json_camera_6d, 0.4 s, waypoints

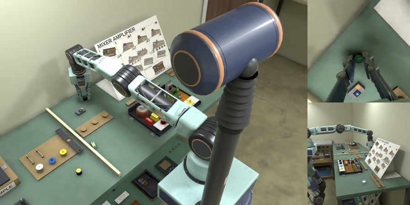R -346 -33 1538, -4 63 78, 97 -18 19, 21. Base. Camera 1904, 1 -73 -68
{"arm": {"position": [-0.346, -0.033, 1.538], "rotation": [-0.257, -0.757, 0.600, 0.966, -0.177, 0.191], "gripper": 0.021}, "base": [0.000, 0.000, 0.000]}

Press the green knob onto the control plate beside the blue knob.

{"arm": {"position": [-0.327, -0.075, 1.494], "rotation": [-0.322, -0.746, 0.584, 0.945, -0.221, 0.240], "gripper": 0.000}, "base": [0.000, 0.000, 0.000]}
